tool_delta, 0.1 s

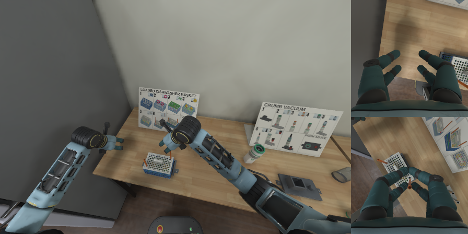R -36 501 297, -34 89 30, 66 0 75, 0, tips 19 -8 130, 19 6 130, -19 11 131, -19 -10 131. L -315 571 327, 0 92 39, 100 0 0, 36, tips 19 26 131, 19 -26 131, -19 -26 131, -19 26 131. Base. Head 0 47. Camera 926, 0 73 68, 100 0 0

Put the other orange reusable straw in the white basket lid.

R500499505t500502499i500497499m500495498r500505498 L500500500500500500499t500500500i500500500m500500500r500500500 B500500500 E501500
